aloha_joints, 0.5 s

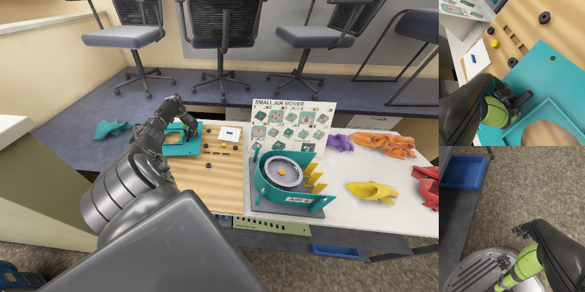R joints -31 14 0 63 85 -17 0, 141 -259 501, 16 70 -69, 54 -65 -53, 96, tips 15 -12 123, 21 106 124, 4 106 125, -13 107 122, -28 104 102. L joints 23 60 5 41 69 -83 -93, 350 684 829, -15 28 -95, -67 68 31, 9, tips 17 -35 124, 21 -60 125, 4 -59 125, -12 -55 121, -28 -57 109. Torso joints 455. Base. Head 50 47. Camera 72 65 1424, 44 53 -73, 77 -64 0
[0.400, 1.049, 0.093, 0.709, 1.196, -1.447, -1.625, 0.10, 0.017, -0.035, 0.124, 0.021, -0.060, 0.125, 0.004, -0.059, 0.125, -0.012, -0.055, 0.121, -0.028, -0.057, 0.109, -0.539, 0.242, 0.008, 1.098, 1.483, -0.301, 0.003, 1.00, 0.015, -0.012, 0.123, 0.021, 0.106, 0.124, 0.004, 0.106, 0.125, -0.013, 0.107, 0.122, -0.028, 0.104, 0.102, 0.455, 0.000, 0.000, 0.000, 0.877, 0.813]

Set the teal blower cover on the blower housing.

[-0.049, 1.055, 0.352, 1.400, 1.271, -1.520, -1.146, 0.00, 0.019, -0.071, 0.105, 0.020, -0.039, 0.116, 0.004, -0.048, 0.120, -0.012, -0.053, 0.120, -0.028, -0.056, 0.109, -0.539, 0.242, 0.008, 1.097, 1.485, -0.301, 0.001, 1.00, 0.015, -0.012, 0.123, 0.021, 0.106, 0.124, 0.004, 0.106, 0.125, -0.013, 0.107, 0.122, -0.028, 0.104, 0.102, 0.455, 0.000, 0.000, 0.000, 0.877, 0.813]
